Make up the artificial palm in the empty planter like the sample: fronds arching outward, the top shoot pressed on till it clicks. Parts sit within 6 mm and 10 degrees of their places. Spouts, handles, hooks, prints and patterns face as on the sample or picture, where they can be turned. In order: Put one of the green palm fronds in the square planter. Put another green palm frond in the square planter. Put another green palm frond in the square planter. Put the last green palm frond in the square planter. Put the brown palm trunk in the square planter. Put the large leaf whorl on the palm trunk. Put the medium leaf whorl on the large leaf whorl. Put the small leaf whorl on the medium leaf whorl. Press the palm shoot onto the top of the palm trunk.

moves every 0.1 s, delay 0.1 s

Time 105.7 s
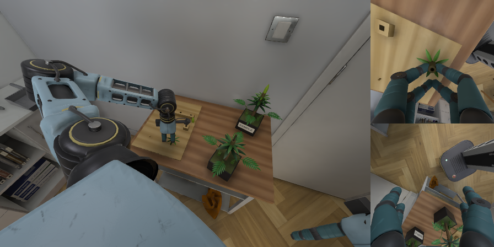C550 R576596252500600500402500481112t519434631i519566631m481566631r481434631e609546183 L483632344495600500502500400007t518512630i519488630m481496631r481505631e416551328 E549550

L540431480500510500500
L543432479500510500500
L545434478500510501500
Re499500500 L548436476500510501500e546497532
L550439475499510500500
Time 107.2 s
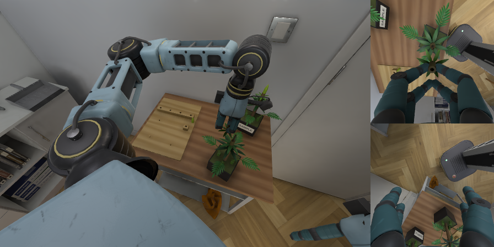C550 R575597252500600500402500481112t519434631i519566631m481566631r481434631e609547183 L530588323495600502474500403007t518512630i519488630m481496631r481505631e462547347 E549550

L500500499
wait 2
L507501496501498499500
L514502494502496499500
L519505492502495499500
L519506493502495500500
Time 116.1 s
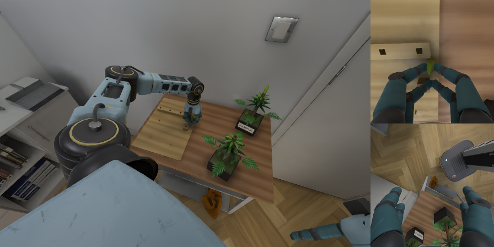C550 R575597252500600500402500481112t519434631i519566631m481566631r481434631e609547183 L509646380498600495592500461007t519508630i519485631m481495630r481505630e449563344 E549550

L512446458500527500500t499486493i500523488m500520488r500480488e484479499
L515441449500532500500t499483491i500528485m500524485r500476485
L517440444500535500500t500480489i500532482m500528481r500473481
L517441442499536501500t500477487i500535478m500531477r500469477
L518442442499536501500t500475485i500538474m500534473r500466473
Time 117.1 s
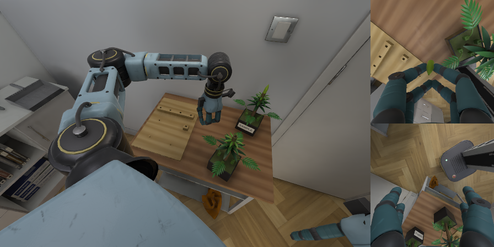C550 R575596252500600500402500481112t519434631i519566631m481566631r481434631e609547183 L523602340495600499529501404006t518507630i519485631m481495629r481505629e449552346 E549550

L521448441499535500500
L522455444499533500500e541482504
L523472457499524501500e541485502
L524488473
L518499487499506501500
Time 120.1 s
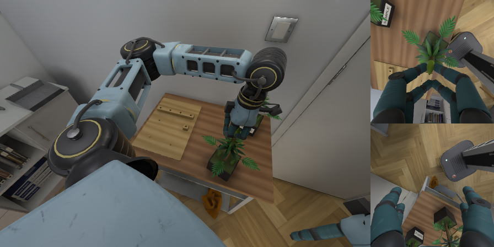C550 R575597252500600500402500481112t519434631i519566631m481566631r481434631e609547183 L537592319495600505489504401007t518508630i519485631m481495630r481505630e470547347 E549550

L498509499
L498511499
L498512499
L498513499t500485493i500526486m500522487r500478487
L499513500t500483491i500530482m500526483r500474483
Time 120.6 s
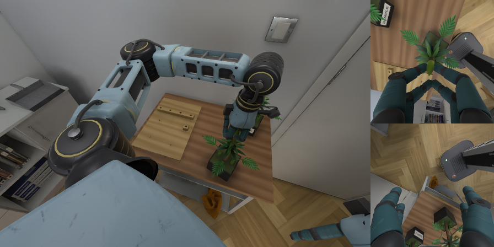C550 R576597252500600501402500481112t519434631i519566631m481566631r481434631e609547184 L537594319496600506489505401007t518508630i519485630m481495630r481505630e470548348 E549550

Lt500479488i500533481m500529479r500471479
Lt500477487i500536478m500532476r500468476
Lt500475485i500540474m500535471r500465471
Lt500475484i500541472m500536469r500464469
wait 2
L498504501499500503500
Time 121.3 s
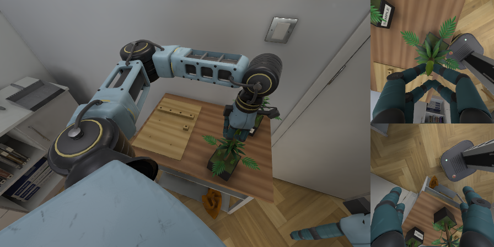C550 R576597252500600500402500481112t519434631i519566631m481566631r481434631e609547184 L537595320497600506489505401006t518506628i519484629m481495629r481505629e470548348 E549550

L498499501498500504500
L499498500
L499498500t500480489i500533481m500529479r500471479
Lt500493497i500512496m500511495r500489495
Lt500501500i500499500m500499500r500501500
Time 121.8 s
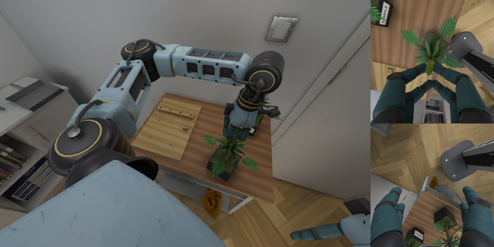C550 R575596252500600500402500481112t519434631i519566631m481566631r481434631e609547183 L537594319494600504489504401007t518507629i519484630m481495629r481505629e470548347 E549550

Lt500503500i500497500m500497500r500503500
L499500499500500501500t500504500i500495500m500495500r500505500
Lt500515500i500486500m500484500r500516500
Lt500516501i500485501m500484501r500516501
L499500499t500512502i500492501m500486501r500514501
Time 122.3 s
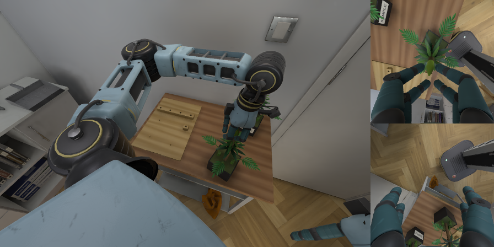C550 R575596252500600500402500481112t519434631i519566631m481566631r481434631e609547183 L536594319493600504489503401031t518520630i519472630m481482630r481517630e470548347 E549550

Li500501501
Li500505500
Li500505500r500502500
Lm500499500
L499498500t501506500i500496500m500493500r500507500
L497492500t501518500i500483500m500482500r500518500
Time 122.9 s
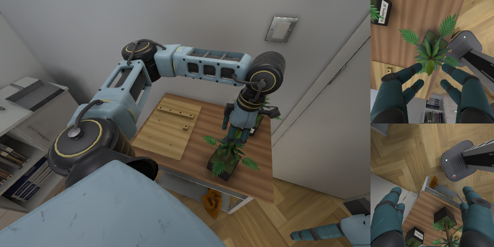C550 R575597252500600500402500481112t519434631i519566631m481566631r481434631e609547183 L536594319493600504489503401035t518525631i519474631m481475631r481525631e470548347 E549550

L494484500
L484477501m500487500
L472473502
L456474504
L443477505
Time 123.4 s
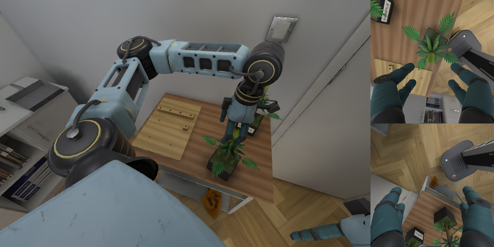C550 R575597252500600500402500481112t519434631i519566631m481566631r481434631e609547183 L531587320494600504489504401069t519543631i519458631m481458631r481542631e464545347 E549550

L435481506
L435483506
L445487505
L458490503
L474494501
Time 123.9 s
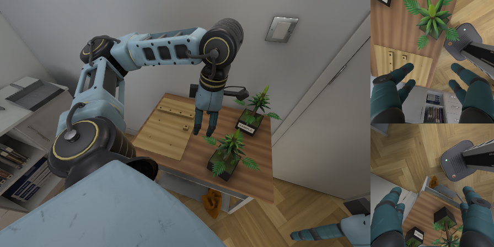C550 R576596252500600500402500481112t519434631i519566631m481566631r481434631e609547183 L509580322494600504489504401069t519543631i519457631m481457631r481542631e442546343 E549550

hold
hold
hold
hold
hold
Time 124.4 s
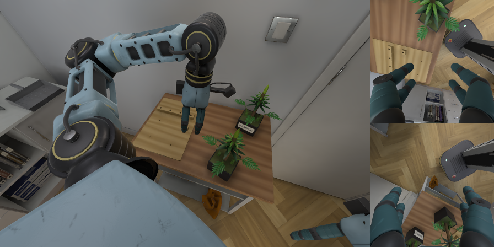C550 R576597252500600500402500481112t519434631i519566631m481566631r481434631e609547183 L504579323493600504489503401069t519543631i519457631m481457631r481542631e438546342 E549550

hold
hold
hold
hold
hold
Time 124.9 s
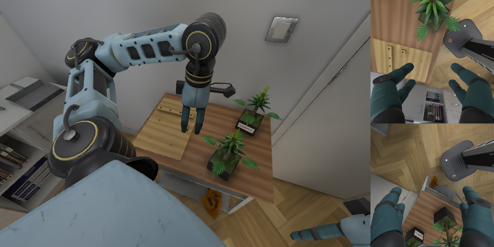C550 R576597252500600500402500481112t519434631i519566631m481566631r481434631e609547183 L504579323493600504489503401069t519543631i519457631m481457631r481542631e438546342 E549550

done
